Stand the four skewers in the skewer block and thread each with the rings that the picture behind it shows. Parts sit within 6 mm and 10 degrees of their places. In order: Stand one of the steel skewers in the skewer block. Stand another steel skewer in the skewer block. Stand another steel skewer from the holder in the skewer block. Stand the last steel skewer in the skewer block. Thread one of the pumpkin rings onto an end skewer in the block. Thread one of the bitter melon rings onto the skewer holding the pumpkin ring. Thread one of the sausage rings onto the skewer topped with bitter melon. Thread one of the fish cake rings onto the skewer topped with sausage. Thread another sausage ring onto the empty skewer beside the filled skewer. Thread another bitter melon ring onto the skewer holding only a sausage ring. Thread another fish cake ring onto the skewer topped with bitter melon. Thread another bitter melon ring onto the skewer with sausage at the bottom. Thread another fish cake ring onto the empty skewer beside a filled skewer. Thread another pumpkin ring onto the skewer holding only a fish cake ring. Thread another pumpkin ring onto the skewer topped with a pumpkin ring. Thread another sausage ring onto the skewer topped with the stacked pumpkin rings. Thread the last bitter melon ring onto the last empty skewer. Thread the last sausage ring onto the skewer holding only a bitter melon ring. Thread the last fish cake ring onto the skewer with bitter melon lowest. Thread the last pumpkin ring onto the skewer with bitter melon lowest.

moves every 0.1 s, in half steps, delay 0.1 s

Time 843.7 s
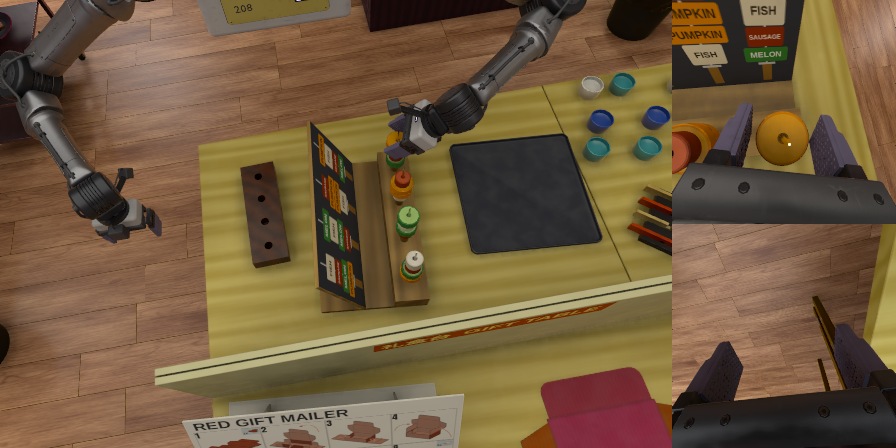C566 R370741355500600500599500517094e323684421 L519718400434574512517500598060e602675457

L552492491
L578488486
L592484483500500500534
L595472482
L591464485
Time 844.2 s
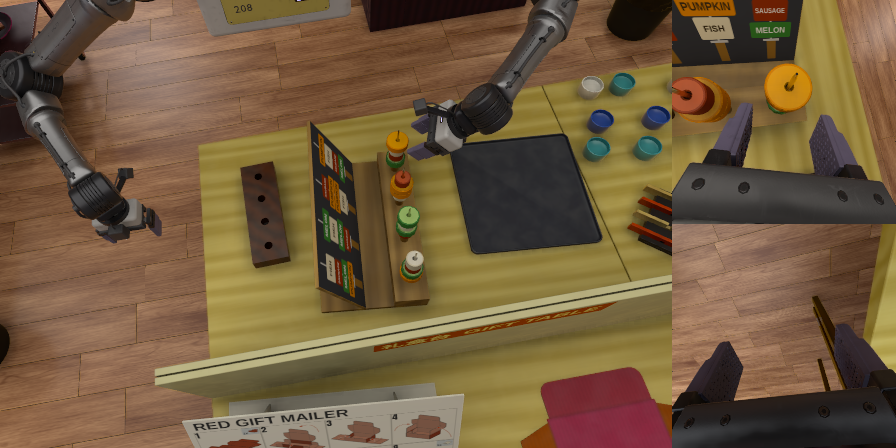C566 R370741355500600500599500517094e323684421 L537714397434574511517500599060e606663462

L573466488
L550474490
L525486494
hold
L500500500
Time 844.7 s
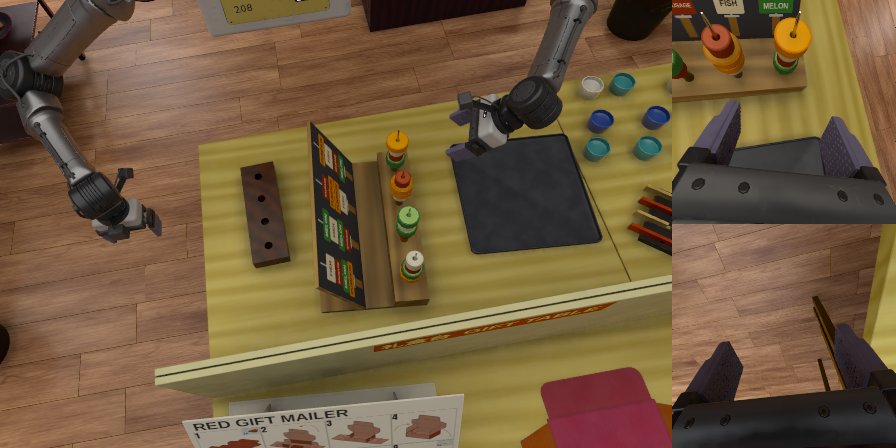C566 R370741355500600500599500517094e323684421 L551707394434574511517500599090e608657465

hold
hold
hold
hold
hold
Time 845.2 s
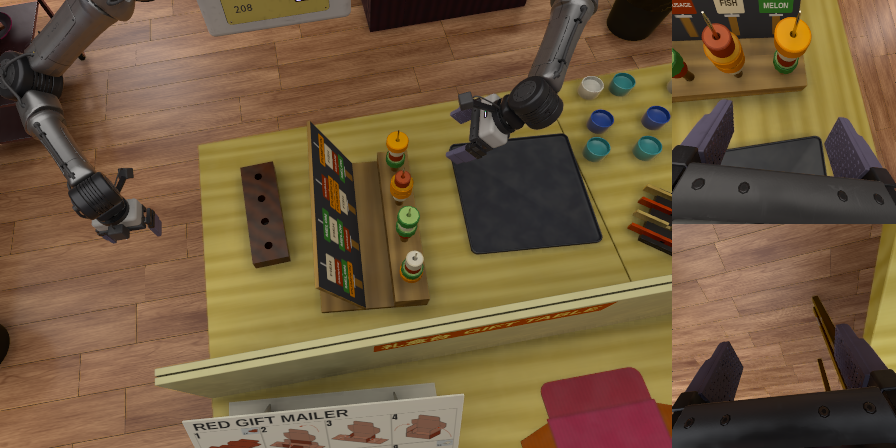C566 R370741355500600500599500517094e323684421 L551707394434574511517500598094e608657465

hold
hold
hold
hold
hold
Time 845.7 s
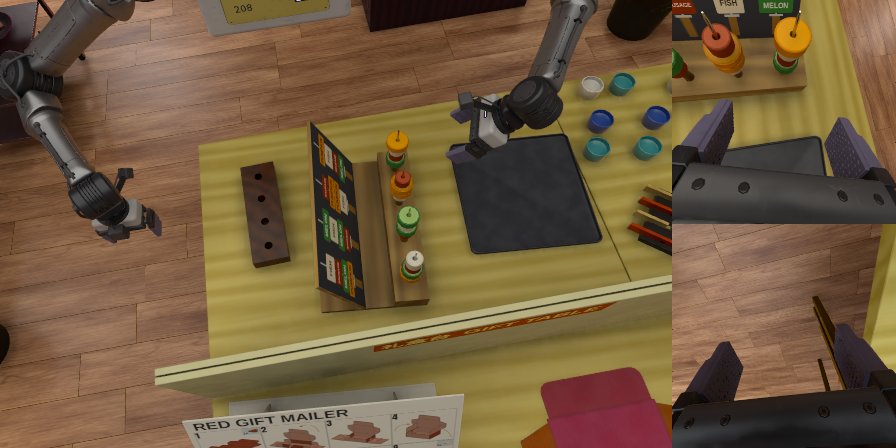C566 R370741355500600500599500517094e323684421 L551707394434574512517500598094e608657465

done
